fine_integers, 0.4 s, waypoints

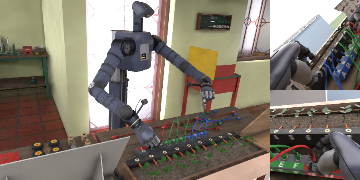R 551 -540 55, 46 52 -72, 77 -64 3, 15, tips 15 26 125, 15 68 126, 7 43 73, -10 41 64, -22 39 59. L 643 -189 156, 30 -57 -77, -18 76 -63, 15, tips 15 -26 124, 15 -68 125, 7 -44 74, -10 -40 66, -22 -39 60. Base. Camera 919 -1349 611, -51 80 -32, 83 55 4
55144,-53996,5459,-24032,-11524,-9962,1508,1519,2560,12462,1527,6835,12578,668,4301,7292,-964,4095,6429,-2180,3948,5877,64264,-18857,15556,-3976,27221,-9416,1503,1507,-2574,12423,1483,-6791,12534,650,-4364,7406,-964,-3998,6576,-2164,-3872,5991,0,0,0

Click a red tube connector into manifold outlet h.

55097,-53989,5422,-24047,-11583,-10042,1480,1492,2535,12475,1475,6883,12591,619,4351,7371,-964,4000,6593,-2173,3966,5938,64271,-18875,15511,-3974,27221,-9418,1548,1514,-2567,12388,1463,-6764,12531,644,-4383,7419,-967,-3923,6568,-2149,-3870,5996,-1,-2,2
